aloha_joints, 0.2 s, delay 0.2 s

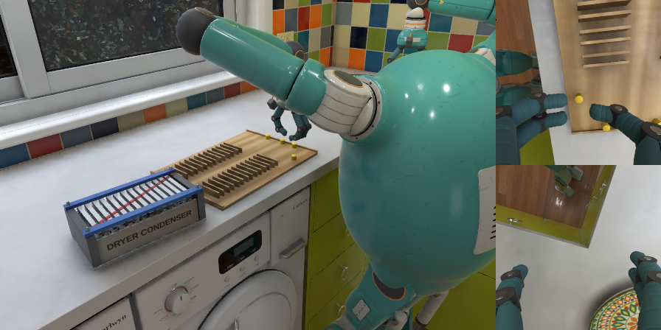R joints 72 104 -36 125 -63 99 -166, 311 -348 201, 1 0 -100, 84 54 1, 126, tips 0 -75 146, 12 74 147, -12 74 147. L joints 117 64 -95 132 -75 71 94, 321 128 89, 0 1 -100, 99 13 0, 24, tips 0 21 129, 12 -20 131, -12 -20 130. Torso joints 476. Base. Camera -514 767 525, 77 -46 -45, -52 -85 -3
[2.039, 1.116, -1.662, 2.296, -1.310, 1.246, 1.646, 0.19, 0.000, 0.021, 0.129, 0.012, -0.020, 0.131, -0.012, -0.020, 0.130, 1.250, 1.821, -0.631, 2.184, -1.102, 1.734, -2.900, 1.00, 0.000, -0.075, 0.146, 0.012, 0.074, 0.147, -0.012, 0.074, 0.147, 0.476, 0.000, 0.000, 0.000]

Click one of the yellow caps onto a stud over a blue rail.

[2.020, 1.033, -1.661, 2.251, -1.338, 1.226, 1.684, 0.19, 0.000, 0.021, 0.130, 0.012, -0.020, 0.131, -0.012, -0.021, 0.130, 1.250, 1.821, -0.631, 2.184, -1.101, 1.733, -2.901, 1.00, 0.000, -0.075, 0.146, 0.012, 0.074, 0.147, -0.012, 0.074, 0.147, 0.476, 0.000, 0.000, 0.000]
